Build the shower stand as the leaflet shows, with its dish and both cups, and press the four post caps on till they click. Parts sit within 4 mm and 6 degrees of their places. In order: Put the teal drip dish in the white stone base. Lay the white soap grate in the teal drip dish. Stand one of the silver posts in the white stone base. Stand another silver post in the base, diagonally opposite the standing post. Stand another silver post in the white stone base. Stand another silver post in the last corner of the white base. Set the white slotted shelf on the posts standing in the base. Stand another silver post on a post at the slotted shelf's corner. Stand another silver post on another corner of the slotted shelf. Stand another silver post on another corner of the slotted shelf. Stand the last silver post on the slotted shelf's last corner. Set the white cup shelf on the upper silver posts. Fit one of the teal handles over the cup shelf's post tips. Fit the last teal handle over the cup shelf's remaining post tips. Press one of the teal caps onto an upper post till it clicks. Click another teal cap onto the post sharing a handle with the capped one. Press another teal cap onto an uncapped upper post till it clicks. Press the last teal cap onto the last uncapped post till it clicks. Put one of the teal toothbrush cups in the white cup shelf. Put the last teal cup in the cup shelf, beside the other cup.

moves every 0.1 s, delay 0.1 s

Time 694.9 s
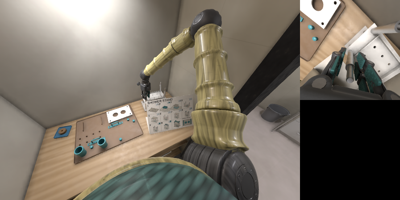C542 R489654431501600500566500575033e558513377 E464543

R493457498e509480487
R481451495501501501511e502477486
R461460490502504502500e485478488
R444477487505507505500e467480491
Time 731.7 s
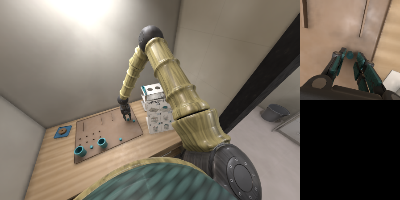C542 R445690395501600501595499531032e501527378 E464543

R500515500
R500518500
R500516500
R500509500
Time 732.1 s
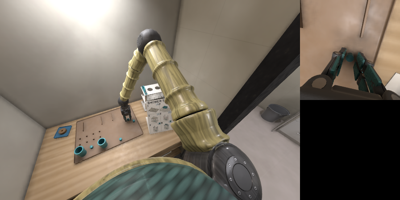C542 R445696395501600501595499531032e498532379 E464543

R500503499
hold
R500500500500500500468
hold
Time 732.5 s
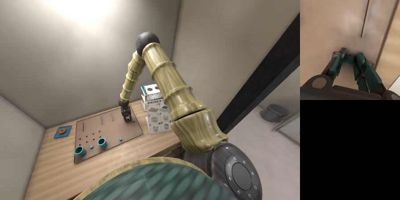C542 R445698395501600501595499531032e497533379 E464543

hold
R499499499
hold
hold
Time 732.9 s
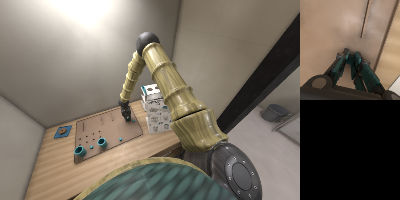C542 R445698395501600501595499531018e497533379 E464543

hold
R500491500e506494500
R500480500e511485499
R500463500e518473496
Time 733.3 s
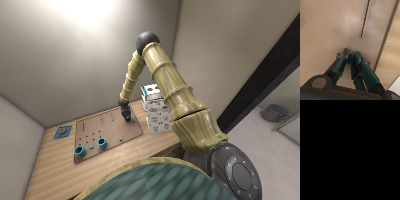C542 R445695395501600501595499531018e499530379 E464543

R500451499e523465493
R500441499500500500500e529460490
R500436499e532458488
R499433500e534459486
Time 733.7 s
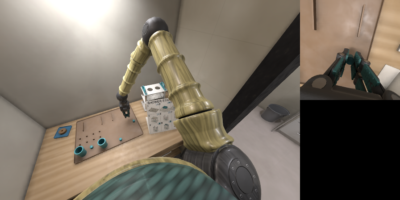C542 R445673396500600501595499530018e511512374 E464543

R500433500e535463486
R503434502e537466486
R507435507e539470486
R518442517e545478490
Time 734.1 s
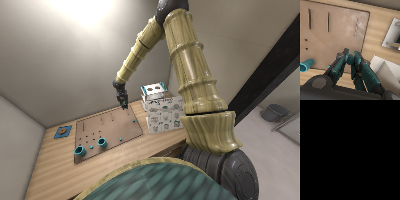C542 R446645396500600501595499530018e526497368 E464543

R528453528e549487494
R538469538e549497500
R544482543e546505504
R548490546e543510505
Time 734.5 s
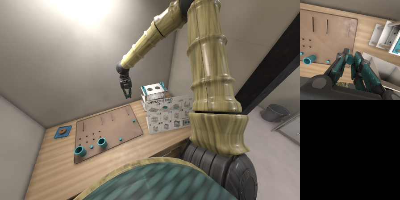C542 R459627409500600501595500530018e547495367 E464543

R548494547e540513505
R549495546e537514505
R548494546e534514504
R548495546e530515504
